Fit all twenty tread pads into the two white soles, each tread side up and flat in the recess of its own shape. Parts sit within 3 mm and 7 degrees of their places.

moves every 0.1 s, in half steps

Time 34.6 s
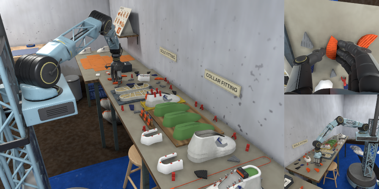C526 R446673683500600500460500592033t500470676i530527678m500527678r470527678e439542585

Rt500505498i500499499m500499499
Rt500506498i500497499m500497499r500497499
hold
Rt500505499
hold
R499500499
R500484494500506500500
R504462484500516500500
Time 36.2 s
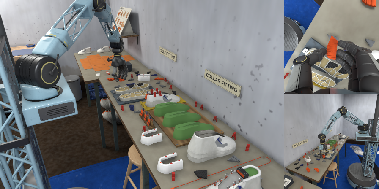C526 R453656655500600501559499581031t500472675i530526678m500526677r470526677e434509571

R518488422499586501500
R520492420500586500500
R520496420499584499500
R518498422497584500500
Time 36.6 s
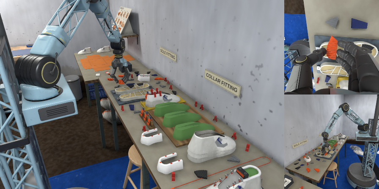C526 R457654639500600501595500531031t500472675i530526678m500526677r470526677e428499566

R521502421499586501500
R523504420500586500500
R520506420499584499500
R518510422497584500500
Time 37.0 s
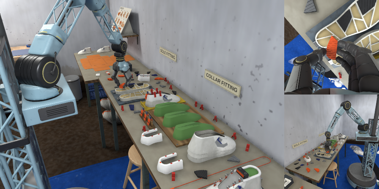C526 R461655622500600501595500470031t500472675i530526678m500526677r470526677e424493563

R519516427497580500500
R519520433500574500500
R514522450500554500500
R509522464499536499500
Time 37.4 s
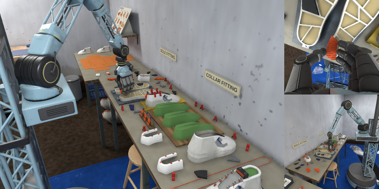C526 R465659609500600501568501427031t500472675i530526678m500526677r470526677e423492562

R505518483
R500510494499504499500
R500502500500500500500
R500500500
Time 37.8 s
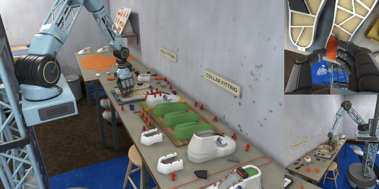C526 R465662606500600500562500421031t500472675i530526678m500526677r470526677e423493563

hold
hold
R500506500
R500512500500498500500
